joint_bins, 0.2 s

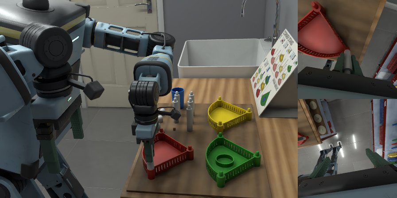R joints 113 89 -70 138 -70 107 -128, 267 -372 326, 0 0 -100, 0 -100 0, 110. L joints 93 8 -97 102 -105 84 -84, 355 -37 91, 0 0 -100, 0 -100 0, 21. Torso joints 479. Base. Camera 551 -901 676, -19 89 -41, 98 18 -7

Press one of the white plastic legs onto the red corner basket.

129 128 129 129 129 128 129 255 132 129 131 131 132 132 129 102 128 128 128 128
